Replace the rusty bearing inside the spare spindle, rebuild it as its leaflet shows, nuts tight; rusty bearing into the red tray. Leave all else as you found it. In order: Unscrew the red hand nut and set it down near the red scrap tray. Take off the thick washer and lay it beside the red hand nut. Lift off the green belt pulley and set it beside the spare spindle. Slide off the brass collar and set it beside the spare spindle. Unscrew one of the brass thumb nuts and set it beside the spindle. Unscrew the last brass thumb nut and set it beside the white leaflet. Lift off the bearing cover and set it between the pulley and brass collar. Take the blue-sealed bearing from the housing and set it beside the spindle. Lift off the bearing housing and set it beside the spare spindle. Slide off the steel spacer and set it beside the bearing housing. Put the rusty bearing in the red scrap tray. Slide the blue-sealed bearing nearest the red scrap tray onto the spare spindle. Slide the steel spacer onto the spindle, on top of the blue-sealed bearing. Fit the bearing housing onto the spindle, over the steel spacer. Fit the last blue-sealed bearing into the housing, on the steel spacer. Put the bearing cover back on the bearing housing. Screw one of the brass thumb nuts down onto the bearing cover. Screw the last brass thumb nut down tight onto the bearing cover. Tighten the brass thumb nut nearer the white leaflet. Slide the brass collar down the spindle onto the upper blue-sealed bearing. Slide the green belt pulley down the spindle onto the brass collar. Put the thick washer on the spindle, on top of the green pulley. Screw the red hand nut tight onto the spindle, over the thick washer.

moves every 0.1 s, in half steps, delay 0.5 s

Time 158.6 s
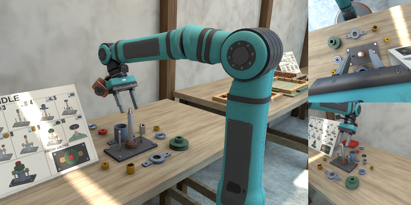C518 R477585475533587463425500434055

R500560498
R502540498
hold
hold
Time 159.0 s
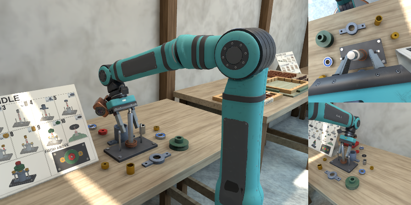C518 R477605474534586462425500434055

R500502498500500500460
R500500498500500500460
R500500498500500500460
hold
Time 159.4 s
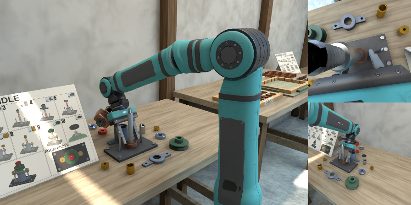C518 R477616474533586462425500434055

hold
R502500500500500500460
R502500500500500500490
R502500500500500500490
R502500498500500500490
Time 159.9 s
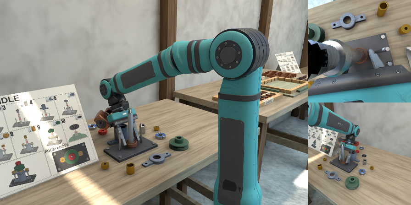C518 R477617474533587463425500434055

hold
R500500498
hold
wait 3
R502474498
